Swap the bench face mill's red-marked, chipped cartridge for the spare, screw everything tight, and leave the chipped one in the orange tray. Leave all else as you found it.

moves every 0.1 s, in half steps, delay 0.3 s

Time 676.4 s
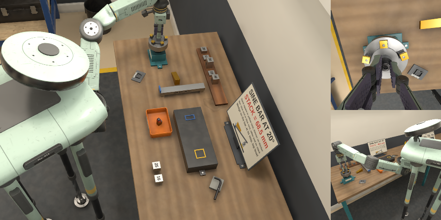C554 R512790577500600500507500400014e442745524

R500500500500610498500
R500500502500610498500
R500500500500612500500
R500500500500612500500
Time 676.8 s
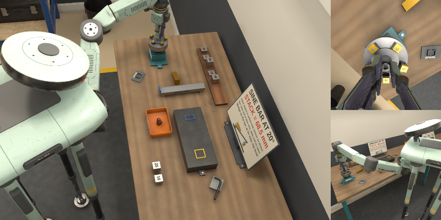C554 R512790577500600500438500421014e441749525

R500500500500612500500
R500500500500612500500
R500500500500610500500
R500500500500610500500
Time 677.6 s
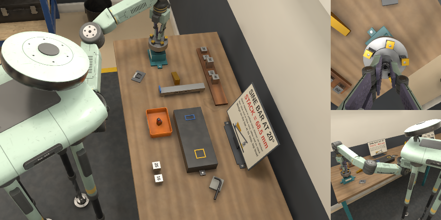C554 R512790578500600500427500568014e441755528

R500500498500610500500
R500500500498610500500
R500500500498610500500
R498500498500610500500
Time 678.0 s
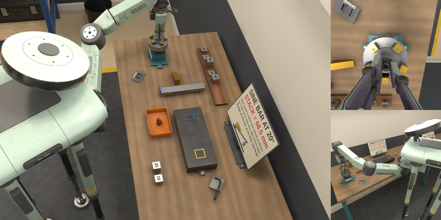C554 R512790578500600501500499600014e441758529

R498500498500610500500e498494498
R498500500500614502500
R498500500500612502500
R498500500500612500500
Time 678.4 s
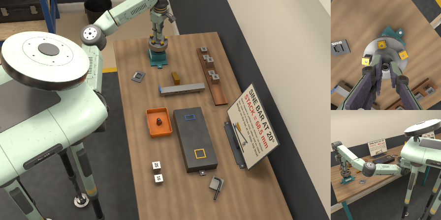C554 R512790578501600500573499568014e441759529

R498500500500612500500
R498502500500612500508
R498500500500582502500
R498500502500538502500
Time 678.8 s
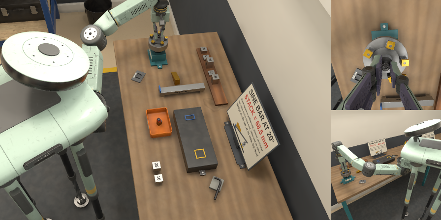C554 R512790577501600500600499493014e441760530

R500500500
hold
R502500500500470500500
R500500500500426500500
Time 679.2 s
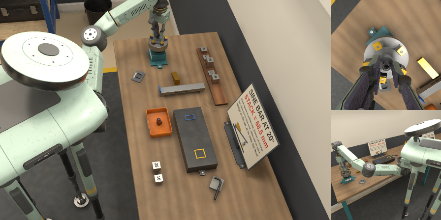C554 R512790578500600500585500447022e442761530

R500500500500398500500
R500500500500388500500
R500500500500388500500
R500500500500390500500
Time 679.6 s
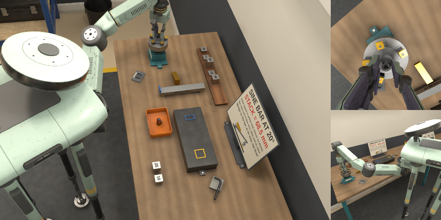C554 R512790577500600500598500479022e442760530

R500500500500388500500
R500500500500388500500
R500500500500390500500
R500498500502388500500
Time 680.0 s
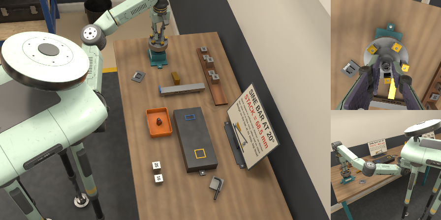C554 R512790577500600500581500558022e441758529

R500500500500386500500
R500500500500386500500
R498500500500388500500
R500498500500390500500
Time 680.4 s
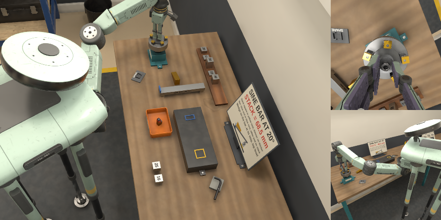C554 R512790577500600500513500599022e441755528

R500498500500390500500
R500500500500390500500
R500502500500388500500
R500500500500390500500
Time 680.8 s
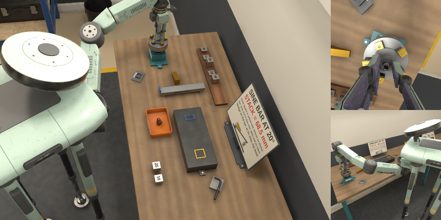C554 R512790577500600500436500577022e441752527

R500498500500390500500
R500498500502388500500
R500500500500388500500e498498500
R500500500500388500500
